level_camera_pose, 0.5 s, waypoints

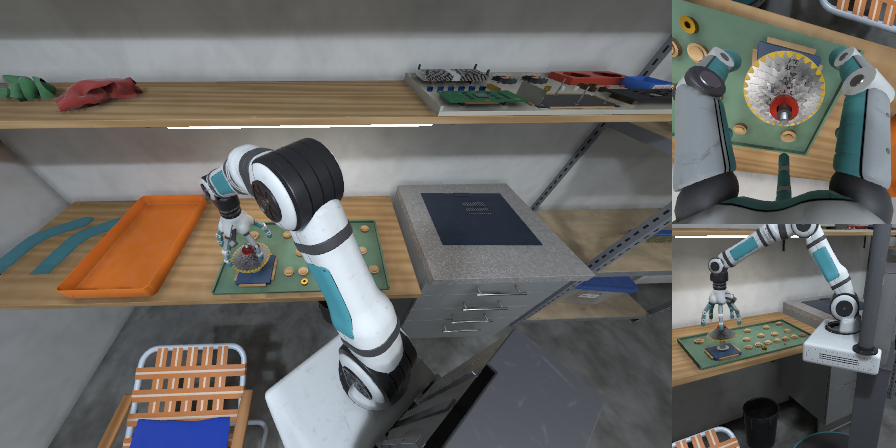R -314 606 501, 0 100 0, -77 0 63, 150, tips 0 -81 147, 80 -26 147, 49 67 147, -50 68 147, -80 -26 147. Base. Camera 781, 0 71 71, 100 0 0
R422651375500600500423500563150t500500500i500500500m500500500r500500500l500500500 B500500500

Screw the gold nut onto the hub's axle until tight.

R426649374500600500410500543117t500512500i480506500m487483500r513483500l520506500
